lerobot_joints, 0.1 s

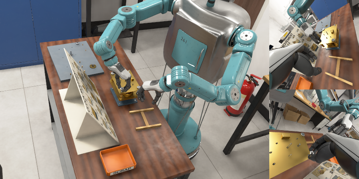R joints 89 12 -86 45 122 -76 -80, 565 -43 983, 1 5 -100, -28 96 5, 10, tips 15 33 125, 24 57 126, 6 59 125. L joints 66 25 -38 84 71 -87 -26, 559 123 1031, -1 0 -100, -42 91 0, 33, tips 16 -23 124, 21 -71 126, 4 -71 126. Torso joints 329. Base. Camera 1267 646 1892, -55 -48 -68, -73 67 12
{"right_j1.pos": 89.1, "right_j2.pos": 11.9, "right_j3.pos": -86.0, "right_j4.pos": 44.5, "right_j5.pos": 122.3, "right_j6.pos": -76.1, "right_j7.pos": -80.0, "right_grip.pos": 10, "right_thumb_x.pos": 15.0, "right_thumb_y.pos": 33.2, "right_thumb_z.pos": 124.7, "right_index_x.pos": 24.4, "right_index_y.pos": 56.8, "right_index_z.pos": 125.5, "right_middle_x.pos": 6.4, "right_middle_y.pos": 59.3, "right_middle_z.pos": 125.3, "left_j1.pos": 65.5, "left_j2.pos": 24.9, "left_j3.pos": -37.7, "left_j4.pos": 83.6, "left_j5.pos": 70.8, "left_j6.pos": -86.7, "left_j7.pos": -25.6, "left_grip.pos": 35, "left_thumb_x.pos": 15.6, "left_thumb_y.pos": -22.7, "left_thumb_z.pos": 124.4, "left_index_x.pos": 20.9, "left_index_y.pos": -71.0, "left_index_z.pos": 125.7, "left_middle_x.pos": 4.2, "left_middle_y.pos": -71.1, "left_middle_z.pos": 125.5, "t1.pos": 328.6, "forward.pos": 0.0, "left.pos": 0.0, "turn_left.pos": 0.0}

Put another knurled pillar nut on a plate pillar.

{"right_j1.pos": 88.9, "right_j2.pos": 11.9, "right_j3.pos": -86.0, "right_j4.pos": 44.3, "right_j5.pos": 122.2, "right_j6.pos": -76.0, "right_j7.pos": -80.2, "right_grip.pos": 0, "right_thumb_x.pos": 15.7, "right_thumb_y.pos": 42.7, "right_thumb_z.pos": 121.9, "right_index_x.pos": 22.8, "right_index_y.pos": 52.0, "right_index_z.pos": 123.9, "right_middle_x.pos": 6.3, "right_middle_y.pos": 54.7, "right_middle_z.pos": 123.4, "left_j1.pos": 65.5, "left_j2.pos": 24.9, "left_j3.pos": -37.7, "left_j4.pos": 83.6, "left_j5.pos": 70.8, "left_j6.pos": -86.7, "left_j7.pos": -25.6, "left_grip.pos": 35, "left_thumb_x.pos": 15.4, "left_thumb_y.pos": -21.9, "left_thumb_z.pos": 124.6, "left_index_x.pos": 20.9, "left_index_y.pos": -71.1, "left_index_z.pos": 125.9, "left_middle_x.pos": 4.2, "left_middle_y.pos": -71.3, "left_middle_z.pos": 125.6, "t1.pos": 328.6, "forward.pos": 0.0, "left.pos": 0.0, "turn_left.pos": 0.0}
